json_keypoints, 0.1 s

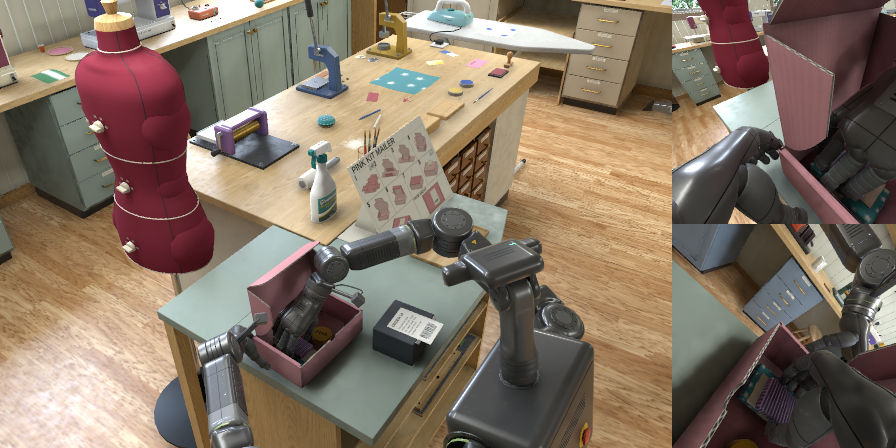R 582 18 875, 19 1 -98, 4 100 1, 48, tips 14 14 124, 21 77 126, 4 77 126, -12 71 121, -28 73 109. L 636 100 886, -20 -46 -86, -92 40 0, 74, tips 15 -2 124, 21 -91 125, 4 -91 125, -13 -91 122, -28 -93 108. Base. Camera -92 731 1920, 50 -65 -58, -80 -60 -2
{"right": {"points": [558.7, 17.7, 993.0, 580.2, -15.5, 874.8, 582.9, 52.3, 875.6], "thumb": [14.4, 14.1, 124.4], "index": [21.0, 77.1, 125.7], "middle": [3.8, 76.8, 125.6], "ring": [-12.5, 71.3, 121.2], "little": [-27.5, 72.8, 109.2]}, "left": {"points": [659.5, 155.8, 989.6, 592.7, 118.6, 886.0, 678.6, 81.7, 886.0], "thumb": [15.0, -2.3, 124.4], "index": [21.3, -90.7, 125.4], "middle": [4.2, -90.9, 125.2], "ring": [-12.9, -90.9, 121.9], "little": [-27.7, -93.0, 107.9]}, "base": [0.0, 0.0, 0.000]}

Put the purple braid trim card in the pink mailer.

{"right": {"points": [559.1, 18.2, 992.5, 579.9, -21.8, 874.2, 583.2, 58.9, 875.0], "thumb": [14.4, 8.1, 124.4], "index": [21.0, 84.7, 125.5], "middle": [3.8, 84.3, 125.6], "ring": [-12.5, 82.5, 122.1], "little": [-27.0, 82.9, 109.2]}, "left": {"points": [659.4, 155.7, 990.0, 592.6, 118.6, 886.3, 678.3, 81.7, 886.3], "index": [21.3, -90.9, 125.4], "middle": [4.2, -91.1, 125.2], "ring": [-12.9, -90.4, 121.9], "little": [-27.7, -93.0, 108.1]}, "base": [0.1, 0.0, 0.000]}
